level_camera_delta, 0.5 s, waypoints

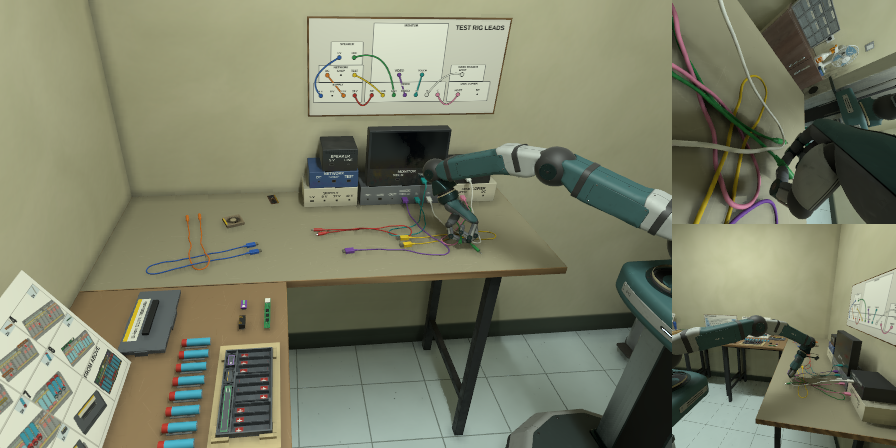R 398 793 1231, -13 94 -31, 94 2 -33, 0, tips 18 38 105, 19 56 108, 7 45 64. Base. Camera 1633, 1 51 86, 100 -2 0

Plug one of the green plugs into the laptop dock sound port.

R532472547503424567501t502513493i503487492m500500499 B500500499
